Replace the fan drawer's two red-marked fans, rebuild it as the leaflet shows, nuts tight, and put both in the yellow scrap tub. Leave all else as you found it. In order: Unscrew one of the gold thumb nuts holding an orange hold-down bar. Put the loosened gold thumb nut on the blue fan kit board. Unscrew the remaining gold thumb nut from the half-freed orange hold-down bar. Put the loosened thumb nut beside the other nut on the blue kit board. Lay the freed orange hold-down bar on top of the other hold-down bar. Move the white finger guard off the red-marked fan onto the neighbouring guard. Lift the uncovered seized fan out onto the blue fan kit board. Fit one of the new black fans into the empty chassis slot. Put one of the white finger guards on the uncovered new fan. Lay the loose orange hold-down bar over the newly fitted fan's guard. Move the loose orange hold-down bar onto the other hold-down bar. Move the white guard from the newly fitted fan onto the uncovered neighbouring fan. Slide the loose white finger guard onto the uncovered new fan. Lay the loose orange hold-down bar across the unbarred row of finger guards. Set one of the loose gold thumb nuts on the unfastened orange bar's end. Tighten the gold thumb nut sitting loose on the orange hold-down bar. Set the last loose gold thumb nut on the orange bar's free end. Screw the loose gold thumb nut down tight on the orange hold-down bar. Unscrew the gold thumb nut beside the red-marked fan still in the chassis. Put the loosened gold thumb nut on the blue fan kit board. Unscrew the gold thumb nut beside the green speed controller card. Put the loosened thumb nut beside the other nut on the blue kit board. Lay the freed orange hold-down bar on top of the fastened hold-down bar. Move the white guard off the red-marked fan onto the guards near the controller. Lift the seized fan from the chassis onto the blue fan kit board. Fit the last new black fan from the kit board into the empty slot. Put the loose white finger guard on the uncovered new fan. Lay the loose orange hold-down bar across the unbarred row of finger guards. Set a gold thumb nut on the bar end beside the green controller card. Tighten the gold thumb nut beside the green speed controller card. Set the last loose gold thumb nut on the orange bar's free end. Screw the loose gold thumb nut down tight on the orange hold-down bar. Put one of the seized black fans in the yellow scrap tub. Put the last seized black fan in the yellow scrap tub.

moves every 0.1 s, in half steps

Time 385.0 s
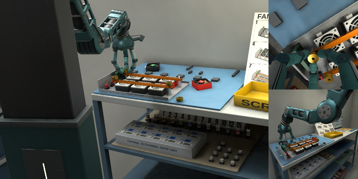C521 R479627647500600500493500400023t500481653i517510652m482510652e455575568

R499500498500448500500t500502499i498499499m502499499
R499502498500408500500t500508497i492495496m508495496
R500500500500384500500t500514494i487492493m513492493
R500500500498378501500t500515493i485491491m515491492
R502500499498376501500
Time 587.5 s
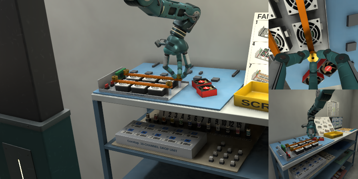C521 R532628613505600502596495528019t500482652i515509652m485509652e500542577

R499498502498600509500m515490491
R499498502499558504500m515490491
Ri485491492m514490492
R502498501500504500500m515490492
Rm515490492
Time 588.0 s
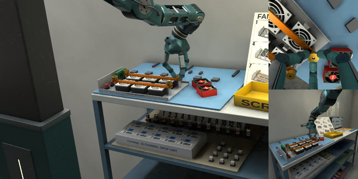C521 R532628613500600499596500472019t500482651i516509652m484509652e498550571

Rm515489491
R500498500500502500500t500517491i479487486m523485485
R500500500500506500500t500526485i468482476m533480474
R501500498500526500500t500527483i467481473m535479471
R501500498501568498500t500527483i467481473m535479471
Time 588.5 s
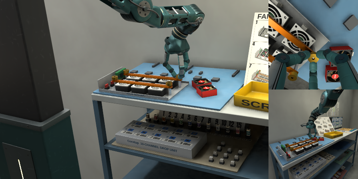C521 R532628613500600499591500459017t500484651i514508651m484509652e497552570

R501500498500602500500i468481474m535478471
R501498496500618500500i469482475m535478471
R498498496500622500500t500525484m535478471
R495500496501624498500m536478471
R495500496501622498500m536478471
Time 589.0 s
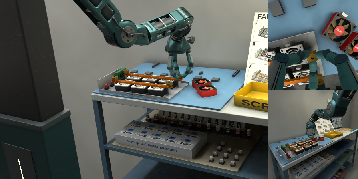C521 R532628612499600499512499401018t500481651i514508651m486508652e482569559

R496500502501622498500t500529483i469483476m534479472
R503500503500606497500i466481474m531480474
R504502498501562498500i464479472m530481475
R500506497t500522487m534481473
Rt500519488i469482475m531482475
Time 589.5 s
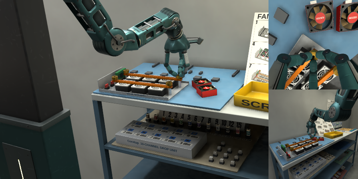C521 R532626613500600501456501410011t500489649i513508651m487507651e473574556

Rt500520487i469482474m532482474
Rt500518488i470483476m530483476
Rt500508495i481489487m519489487
Rt500493501i500500498m500500498
Rt500485504i509505502m490505502
Rt500483504i511506502m489506502
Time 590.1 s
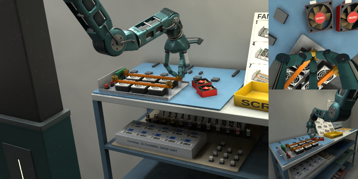C521 R532626613500600500455500411015t500485648i514508650m486508650e473574556

R498508499t500483505i512507503m488507503
Rt500495501i506504501
Rt500501500i501501500m499501500
R498492499498498499500i499499500
R500470500500490500500m502499500
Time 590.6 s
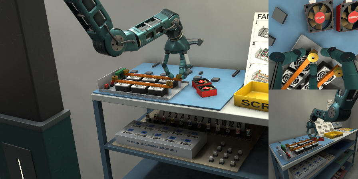C521 R532627613500600500455500410039t500473652i524514652m476514652e473575556

R503460500500470500500t500501500
R507474498500434500500
R511492496499406502500
R514498496499392502500
R514500496502388501500
